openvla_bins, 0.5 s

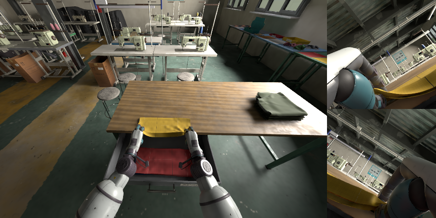R 160 165 757, -3 -12 99, -2 -99 -12, 0, tips 20 49 154, 28 68 155, 4 65 155. L -149 157 764, 6 -13 99, -4 99 13, 0, tips 19 -54 152, 29 -71 153, 6 -70 153. Base. Head 0 45. Camera 1472, 0 -71 -71

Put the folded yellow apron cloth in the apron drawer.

128 100 111 105 130 130 0 128 128 128 128 128 128 128 128 128 128 100 110 107 126 126 0 128 128 128 128 128 128 128 128 128 128 128 128 128 128
